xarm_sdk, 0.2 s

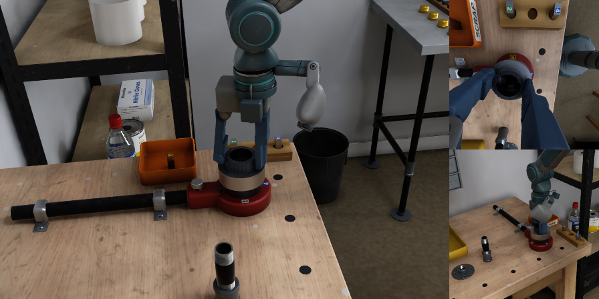R 595 -155 92, -1 -1 -100, -86 51 1, 53. Camera 862 514 594, -25 -79 -55, -94 33 -5
arm.set_servo_cartesian([595.3, -155.4, 92.1, 179.7, -0.8, -120.8])
arm.set_gripper_position(503)

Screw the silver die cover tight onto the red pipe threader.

arm.set_servo_cartesian([606.1, -145.7, 93.6, 179.9, -0.3, -150.2])
arm.set_gripper_position(411)
